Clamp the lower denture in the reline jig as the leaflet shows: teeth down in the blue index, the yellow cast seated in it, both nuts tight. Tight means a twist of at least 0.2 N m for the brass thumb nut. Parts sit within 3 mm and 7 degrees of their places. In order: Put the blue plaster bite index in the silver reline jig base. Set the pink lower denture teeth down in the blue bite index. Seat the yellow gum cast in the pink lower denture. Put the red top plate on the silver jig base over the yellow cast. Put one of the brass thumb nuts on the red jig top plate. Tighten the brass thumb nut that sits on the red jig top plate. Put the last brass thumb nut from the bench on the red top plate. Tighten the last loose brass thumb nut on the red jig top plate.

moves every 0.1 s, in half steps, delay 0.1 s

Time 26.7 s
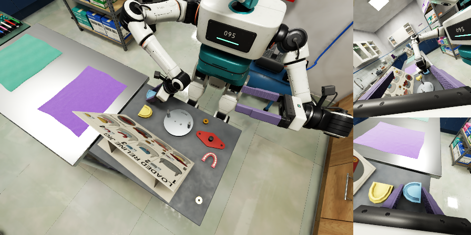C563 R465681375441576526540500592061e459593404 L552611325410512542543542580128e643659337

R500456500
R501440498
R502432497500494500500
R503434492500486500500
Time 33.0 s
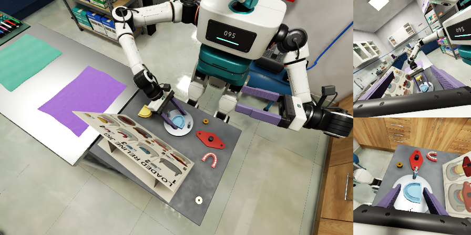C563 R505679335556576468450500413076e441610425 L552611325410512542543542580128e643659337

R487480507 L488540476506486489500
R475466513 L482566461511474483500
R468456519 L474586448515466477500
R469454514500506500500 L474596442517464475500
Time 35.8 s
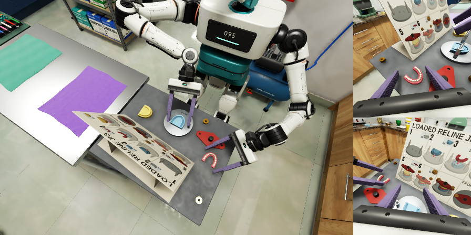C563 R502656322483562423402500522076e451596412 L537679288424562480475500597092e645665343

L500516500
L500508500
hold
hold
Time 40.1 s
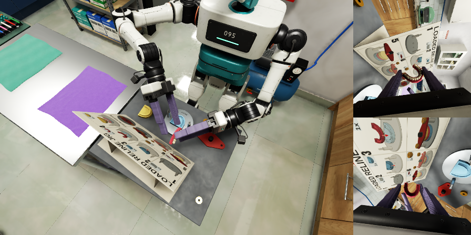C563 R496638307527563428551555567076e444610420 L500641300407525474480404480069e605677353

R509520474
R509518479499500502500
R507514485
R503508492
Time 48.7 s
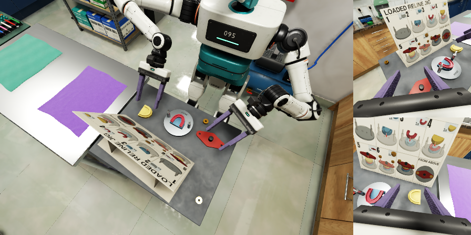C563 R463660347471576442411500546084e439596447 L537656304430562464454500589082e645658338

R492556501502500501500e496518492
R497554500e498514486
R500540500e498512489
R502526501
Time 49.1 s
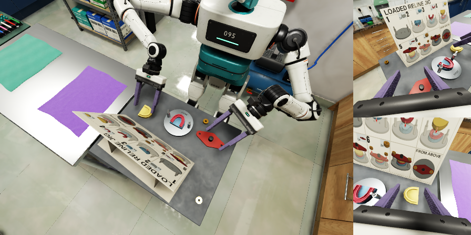C563 R461672347471577443411500545084e438600445 L537656304430562464454500589082e645658338

R502512501
hold
R500500500
hold
R500502500
R498510499
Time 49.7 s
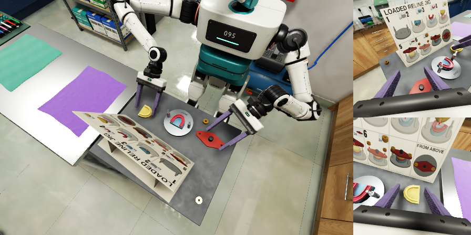C563 R461674347471577443411500545084e438601444 L537656304430562464454500589082e645658338

R498518499
R500526500
R500530500
R500526500
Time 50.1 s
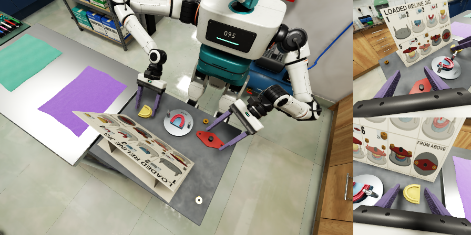C563 R461679347471577443411500545084e438603443 L537656304430562464454500589082e645658338

R500518500
R500510500
hold
hold
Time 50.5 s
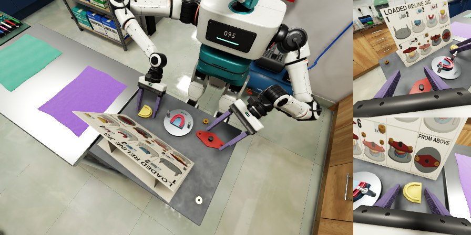C563 R461682347471577443411500545084e438604442 L537656304430562464454500589082e645658338

R500498500498500499460
R500498500498500499460
R500500500500500500460
hold
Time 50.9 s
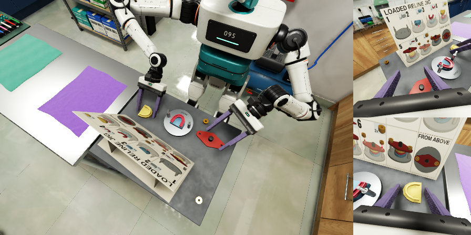C563 R461682347471577442411501545084e438604442 L537656304430562464454500589082e645658338

hold
R500500500500500500460
R500500500500500500490
R500500500500500500490
R500500500500500500490
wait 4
R500490500 L500492500512494501507
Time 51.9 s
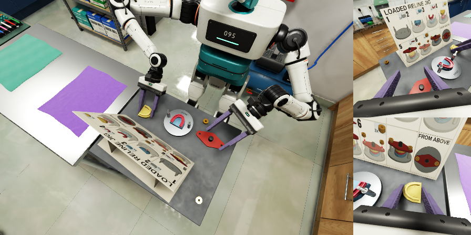C563 R461682347471577443411500545061e438604442 L537656304430562464454500589082e645658338

R502476497498500499500 L499482502526486505500
R513458490494502491500e502478511 L499470502546476510500
R527444481493504480500 L499460502563468513500
R544432466490506467500 L499450504577462514500
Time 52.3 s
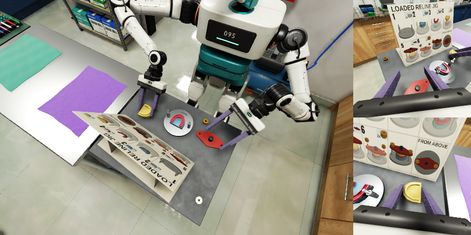C563 R463676346474577441412506546061e438601444 L537651304431566471443475579086e637656333

R558428454486508459500 L498446506582458515500
R568426447482508451500 L495444506583458516500
R574426443480508447500e502492494 L495442506583458516500e472466481
R574426443478508446500e503494487 L494440505585458514500e478468483
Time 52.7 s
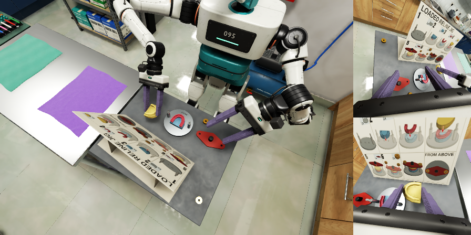C563 R476660336496575434422539549061e439599443 L536639305429570493432433529089e627650328

R574424443478510446500e502500484 L495438504583456516500e490472487
R574424443481510445500e504506478 L493438502585456517500e499478492
R574422443481510445500e503508472 L494436501583458516500e499486494
R574420443478510446500e505510471 L492440501579460515500e491498498
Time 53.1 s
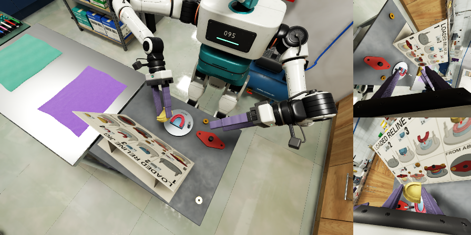C563 R492643323518561423449573545061e439599437 L535625306420559511442429460089e625645326

R568420444478508446500e505516466 L484448501572464515500
R562428449482508451500e505522464 L473468502556472512500
R553438457484508458500e508522463 L462490504537482508500
R539452469487506467500 L454510508518492503500
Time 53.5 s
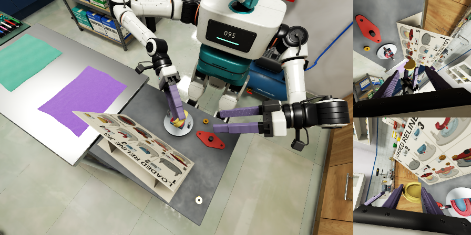C563 R506627311532540414484592536061e441603429 L530616306412545516462454420089e622647327

R523468480491504478500 L451520508
R510486490 L461518508
R504496498 L476512505
L490506503
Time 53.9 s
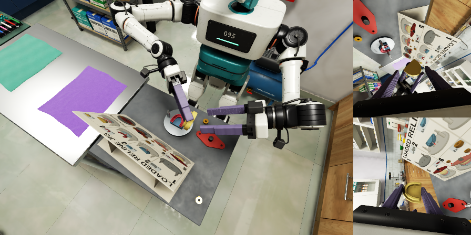C563 R511622307535531411497595532061e442605427 L521620308411543516464458417089e617649328

L497502500500498500500
hold
R500500500498500499500 L500500500500500500500
hold
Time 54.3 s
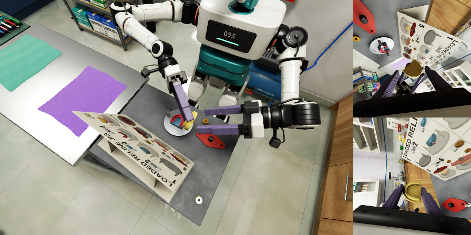C563 R511621307535531411497595532061e442606427 L521620308411543516465458417089e617649328

hold
L490504503
L479510504500502500500
L471514505
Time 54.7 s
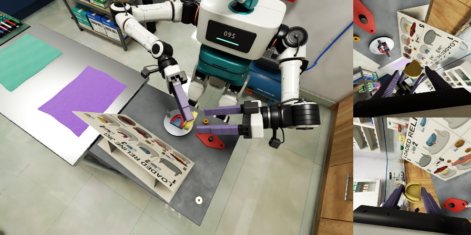C563 R511622307535530411498595531061e441606427 L519621308411543516464458417089e616649328

L471514505
L475512506
L481510505
L489506502
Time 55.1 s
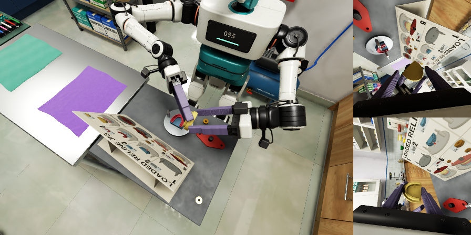C563 R511622307535530411498595531061e441606427 L513624310411543517464458417089e613650329

hold
hold
L500500500498500499460
L500500500498500499460
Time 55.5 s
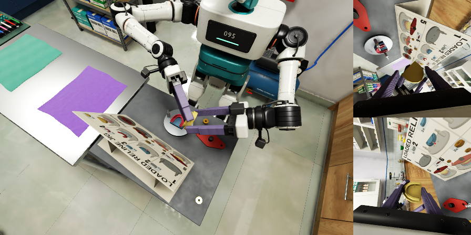C563 R511622307535530411498595531061e441606427 L512624310412544516464458417089e613650329

L500500500500500500460
hold
hold
hold
hold
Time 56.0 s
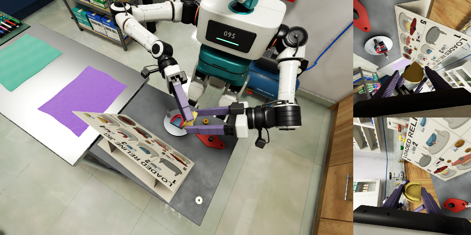C563 R511622307535530411498595531061e441606427 L512624310412544516464458417075e613650329

L502500501500500500460
L502498501500500500490
L500498500500500500490
L500500500500500500490
hold
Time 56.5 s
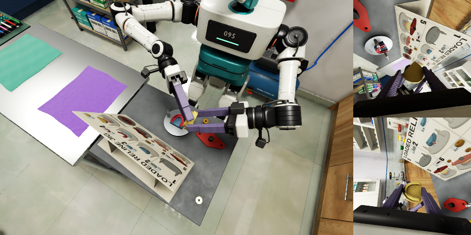C563 R511622307535530411498595531061e441606427 L512624310412544516464458417074e613650329

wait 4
R500500500500500500515
R500500500500500500513
hold
hold
hold
